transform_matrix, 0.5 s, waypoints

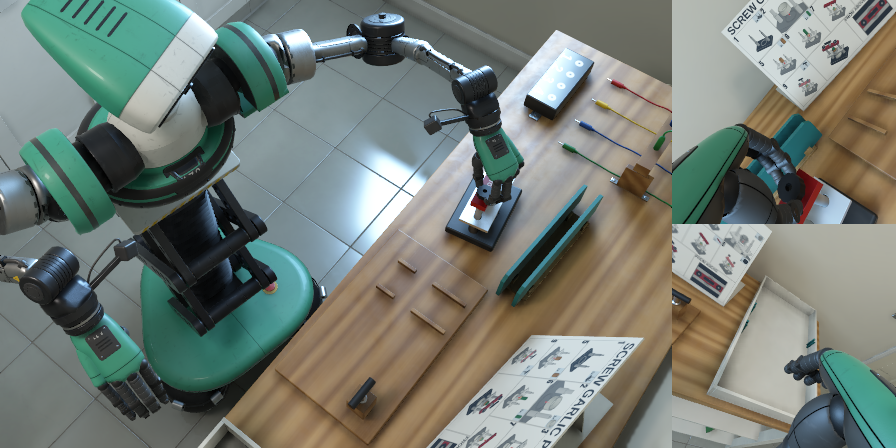R 456 -299 1169, 0 0 -100, 100 0 0, 96, tips 15 -12 123, 21 106 124, 4 106 125, -13 107 122, -28 104 102. L 538 410 1050, 2 0 -100, -98 18 -2, 21, tips 15 -26 124, 24 -63 125, 7 -61 125, -10 -42 56, -22 -42 51. Base. Camera 935 -289 2223, -39 32 -86, 65 76 -2
right matrix: 0.000 1.000 0.001 0.456 1.000 0.000 0.000 -0.299 0.000 0.001 -1.000 1.169; gripper: 0.096; thumb: 0.015 -0.012 0.123; index: 0.021 0.106 0.124; middle: 0.004 0.106 0.125; ring: -0.013 0.107 0.122; little: -0.028 0.104 0.102
left matrix: -0.176 -0.984 0.017 0.538 -0.984 0.176 0.003 0.410 -0.006 -0.016 -1.000 1.050; gripper: 0.021; thumb: 0.015 -0.026 0.124; index: 0.024 -0.063 0.125; middle: 0.007 -0.061 0.125; ring: -0.010 -0.042 0.056; little: -0.022 -0.042 0.051
base: 0.000 0.000 0.000

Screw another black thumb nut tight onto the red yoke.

right matrix: 0.000 1.000 0.000 0.457 1.000 0.000 0.000 -0.299 0.000 0.000 -1.000 1.168
left matrix: -0.176 -0.984 0.008 0.535 -0.984 0.176 0.000 0.433 -0.002 -0.008 -1.000 1.050; gripper: 0.024; thumb: 0.015 -0.025 0.124; index: 0.024 -0.065 0.125; middle: 0.007 -0.064 0.125; ring: -0.011 -0.042 0.057; little: -0.021 -0.041 0.051
base: 0.000 0.000 -0.001
